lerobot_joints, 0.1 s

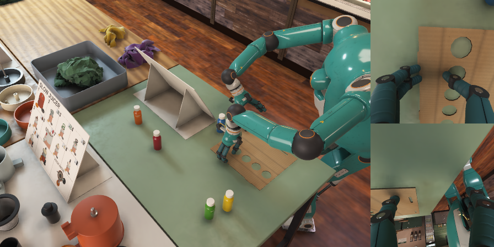R joints 92 23 -75 65 -63 87 -3, 399 63 24, -60 24 -76, -46 -88 9, 126, tips 0 -75 145, 12 74 147, -12 74 147. L joints 80 74 -71 101 -97 75 -82, 492 303 17, 1 2 -100, -62 -78 -2, 41, tips 0 29 144, 12 -31 146, -12 -28 146. Torso joints 431. Base. Camera 509 1200 1052, 13 -70 -70, -98 -19 1
{"right_j1.pos": 91.7, "right_j2.pos": 22.9, "right_j3.pos": -75.1, "right_j4.pos": 65.0, "right_j5.pos": -63.3, "right_j6.pos": 86.8, "right_j7.pos": -3.5, "right_grip.pos": 100, "right_thumb_x.pos": 0.0, "right_thumb_y.pos": -74.9, "right_thumb_z.pos": 145.3, "right_index_x.pos": 11.5, "right_index_y.pos": 73.7, "right_index_z.pos": 146.7, "right_middle_x.pos": -11.5, "right_middle_y.pos": 73.7, "right_middle_z.pos": 146.7, "left_j1.pos": 79.8, "left_j2.pos": 73.6, "left_j3.pos": -71.3, "left_j4.pos": 100.9, "left_j5.pos": -96.6, "left_j6.pos": 75.3, "left_j7.pos": -81.9, "left_grip.pos": 33, "left_thumb_x.pos": 0.0, "left_thumb_y.pos": 28.9, "left_thumb_z.pos": 144.1, "left_index_x.pos": 11.5, "left_index_y.pos": -30.8, "left_index_z.pos": 146.0, "left_middle_x.pos": -11.5, "left_middle_y.pos": -28.0, "left_middle_z.pos": 145.7, "t1.pos": 430.9, "forward.pos": 0.0, "left.pos": 0.0, "turn_left.pos": 0.0}

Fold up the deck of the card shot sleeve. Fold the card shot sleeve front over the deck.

{"right_j1.pos": 92.1, "right_j2.pos": 21.5, "right_j3.pos": -75.9, "right_j4.pos": 62.9, "right_j5.pos": -63.3, "right_j6.pos": 88.0, "right_j7.pos": -2.9, "right_grip.pos": 100, "right_thumb_x.pos": 0.0, "right_thumb_y.pos": -75.9, "right_thumb_z.pos": 145.2, "right_index_x.pos": 11.5, "right_index_y.pos": 73.6, "right_index_z.pos": 146.8, "right_middle_x.pos": -11.5, "right_middle_y.pos": 73.6, "right_middle_z.pos": 146.8, "left_j1.pos": 79.9, "left_j2.pos": 73.7, "left_j3.pos": -71.3, "left_j4.pos": 101.0, "left_j5.pos": -96.7, "left_j6.pos": 75.5, "left_j7.pos": -81.9, "left_grip.pos": 21, "left_thumb_x.pos": 0.0, "left_thumb_y.pos": 20.9, "left_thumb_z.pos": 143.1, "left_index_x.pos": 11.5, "left_index_y.pos": -22.9, "left_index_z.pos": 145.0, "left_middle_x.pos": -11.5, "left_middle_y.pos": -22.2, "left_middle_z.pos": 144.7, "t1.pos": 430.2, "forward.pos": 0.0, "left.pos": 0.0, "turn_left.pos": 0.0}
